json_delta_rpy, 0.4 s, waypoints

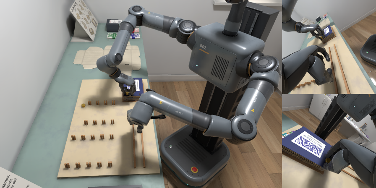R 430 -276 72, -1 0 -100, -79 62 1, 16, tips 17 29 124, 25 62 125, 6 60 125, -13 40 66. L 538 -36 79, -2 0 -100, 36 93 -1, 12, tips 17 -26 107, 26 -67 109, 6 -44 74, -13 -40 67. Base. Camera 924 459 814, -48 -59 -65, -80 60 3

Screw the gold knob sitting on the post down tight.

{"right": {"position": {"x": -0.1, "y": -1.1, "z": -0.4}, "rotation": {"roll": -0.2, "pitch": -0.5, "yaw": -17.1}, "grip": 0.00, "thumb": {"thumb_x": 2.0, "thumb_y": 23.3, "thumb_z": -7.1}, "index": {"index_x": -1.0, "index_y": -13.5, "index_z": -4.1}, "middle": {"middle_x": 0.0, "middle_y": -9.1, "middle_z": -4.1}, "ring": {"ring_x": 0.0, "ring_y": 0.0, "ring_z": -3.0}}, "left": {"position": {"x": 0.0, "y": -0.2, "z": 0.0}, "thumb": {"thumb_x": 0.0, "thumb_y": 0.6, "thumb_z": 0.0}, "index": {"index_x": -0.5, "index_y": -0.1, "index_z": -0.1}, "middle": {"middle_x": 0.0, "middle_y": 0.0, "middle_z": 0.1}, "ring": {"ring_x": -0.1, "ring_y": -0.2, "ring_z": -0.3}}}
